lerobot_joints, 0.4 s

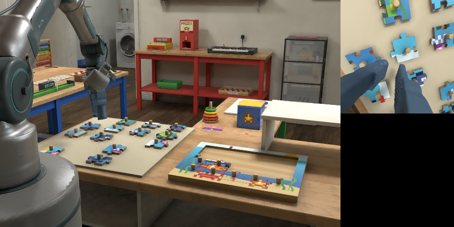R joints -24 54 73 -7 60 -127, 633 245 65, -6 -14 -99, -42 -90 16, 19. Torso joints 175. Base. Camera -434 -660 461, 83 49 -27, 50 -86 0
{"j1.pos": -24.4, "j2.pos": 54.1, "j3.pos": 72.8, "j4.pos": -6.8, "j5.pos": 59.8, "j6.pos": -127.0, "grip.pos": 21, "t1.pos": 174.7, "forward.pos": 0.0, "left.pos": 0.0, "turn_left.pos": 0.0}

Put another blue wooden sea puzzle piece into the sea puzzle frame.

{"j1.pos": -28.9, "j2.pos": 58.8, "j3.pos": 64.6, "j4.pos": -8.2, "j5.pos": 61.4, "j6.pos": -141.4, "grip.pos": 21, "t1.pos": 174.7, "forward.pos": 0.2, "left.pos": 0.2, "turn_left.pos": 0.0}
